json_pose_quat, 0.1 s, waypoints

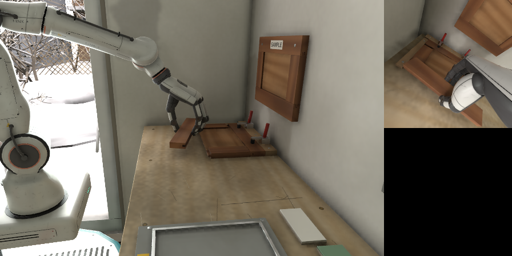R 546 101 60, 0 6 -100, 98 -19 -1, 44, tips 22 33 176, 30 100 178, 5 97 177, -18 93 173, -39 95 155. Camera 383 -781 356, 19 93 -32, 98 -20 0
{"arm": {"position": [0.546, 0.101, 0.060], "rotation": [0.023, -0.770, -0.638, -0.022], "gripper": 0.044, "thumb": [0.022, 0.033, 0.176], "index": [0.030, 0.100, 0.178], "middle": [0.005, 0.097, 0.177], "ring": [-0.018, 0.093, 0.173], "little": [-0.039, 0.095, 0.155]}}

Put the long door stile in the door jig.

{"arm": {"position": [0.550, 0.102, 0.048], "rotation": [0.022, -0.705, -0.708, -0.024], "gripper": 0.030, "thumb": [0.025, 0.069, 0.165], "index": [0.029, 0.076, 0.172], "middle": [0.006, 0.087, 0.174], "ring": [-0.017, 0.090, 0.172]}}
